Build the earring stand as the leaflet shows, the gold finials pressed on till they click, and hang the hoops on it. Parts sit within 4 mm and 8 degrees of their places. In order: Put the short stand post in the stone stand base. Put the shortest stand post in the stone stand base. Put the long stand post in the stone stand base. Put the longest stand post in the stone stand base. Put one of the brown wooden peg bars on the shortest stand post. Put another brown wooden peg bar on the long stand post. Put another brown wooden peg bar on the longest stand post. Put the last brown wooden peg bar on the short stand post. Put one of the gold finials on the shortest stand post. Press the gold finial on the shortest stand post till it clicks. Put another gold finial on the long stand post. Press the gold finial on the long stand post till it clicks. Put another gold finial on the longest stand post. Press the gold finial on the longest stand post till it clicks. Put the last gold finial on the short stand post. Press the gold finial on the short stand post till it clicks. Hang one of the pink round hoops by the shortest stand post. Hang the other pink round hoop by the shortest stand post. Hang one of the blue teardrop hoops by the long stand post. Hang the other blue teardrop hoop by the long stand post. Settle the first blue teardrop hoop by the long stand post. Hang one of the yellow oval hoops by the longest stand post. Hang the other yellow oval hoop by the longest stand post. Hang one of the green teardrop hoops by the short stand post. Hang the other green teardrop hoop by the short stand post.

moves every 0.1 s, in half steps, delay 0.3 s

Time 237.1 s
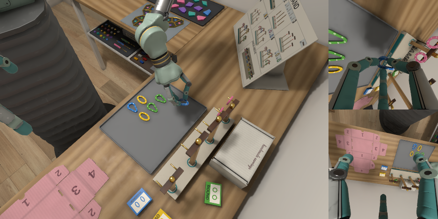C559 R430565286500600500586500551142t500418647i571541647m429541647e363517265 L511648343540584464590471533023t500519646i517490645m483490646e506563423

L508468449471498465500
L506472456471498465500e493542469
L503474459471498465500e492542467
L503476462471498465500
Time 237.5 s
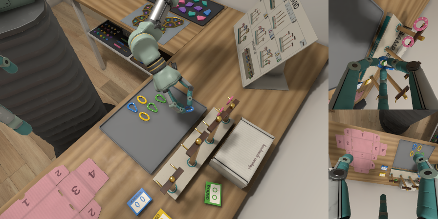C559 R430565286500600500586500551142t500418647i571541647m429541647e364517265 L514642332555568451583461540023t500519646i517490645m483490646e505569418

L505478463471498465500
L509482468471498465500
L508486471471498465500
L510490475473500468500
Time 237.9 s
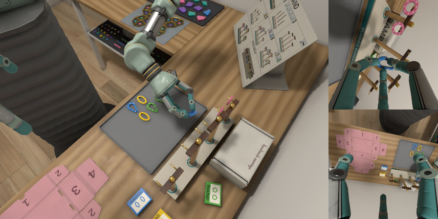C559 R430565286500600500586500551142t500418647i571541647m429541647e364517265 L516637325567546442574453548023t500519646i517490645m483490646e504575413

L509492481476500471500
L508494488484500479500
hold
hold
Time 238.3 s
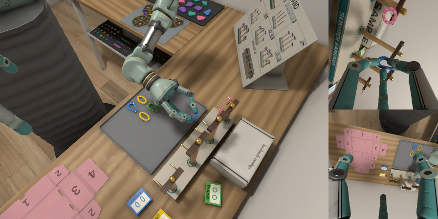C559 R430565286500600500586500551142t500418647i571541647m429541647e364517265 L518635319575522437564448557023t500519646i517490645m483490646e501584409

hold
hold
L505498493499498501500
L513500488
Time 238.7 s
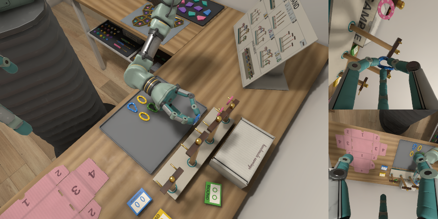C559 R430565286500600500586500551142t500418647i571541647m429541647e364517265 L519634318576511436559447561023t500519646i517490645m483490646e499587408

L522502480500498503500
L525504480
L524506481
L515508487
L506510492
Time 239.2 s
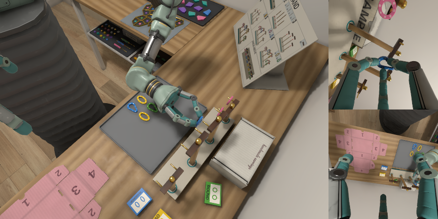C559 R430565286500600500586500551142t500418647i571541647m429541647e364517265 L522635315576511437559448562023t500519646i517490645m483490646e499588406

L500510497
hold
hold
hold
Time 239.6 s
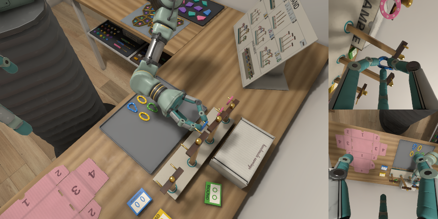C559 R430565286500600500586500551142t500418647i571541647m429541647e364517265 L525637313577512437559448562023t500519646i517490645m483490646e499588404

hold
hold
Lt500504501i502499500m498499500
hold
Li502499500
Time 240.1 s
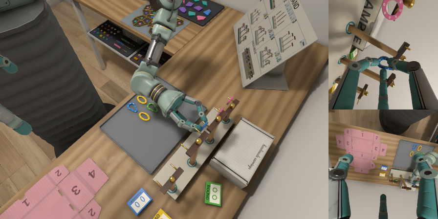C559 R430565286500600500586500551142t500418647i571541647m429541647e364517265 L525637313576512437559448562023t500519646i516490645m482490646e499589404

Lt500502500i503498500m498499500
Li502499501
hold
Lt500499500m500500501
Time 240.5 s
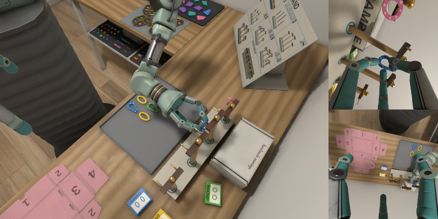C559 R430565286500600500586500551142t500418647i571541647m429541647e364517265 L525638313576512437559448562027t500523647i517490645m481489646e499589404

hold
hold
hold
hold
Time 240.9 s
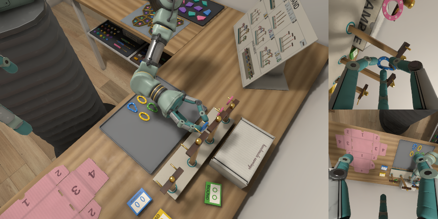C559 R430565286500600500586500551142t500418647i571541647m429541647e364517265 L525637313576512437559448562030t500523647i520488646m480489646e499589404

hold
hold
hold
hold
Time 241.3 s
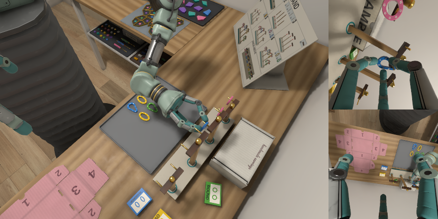C559 R430565286500600500586500551142t500418647i571541647m429541647e364517265 L525637313576512437559448562029t500522647i520488646m480489647e499589404

L482494513t500504500i504498501m497498500
L469492525503502503500e502494511
L454494536511506506500t500504500i503498500m497498500e507482523
L451498539518510511500
L450506537525512515500
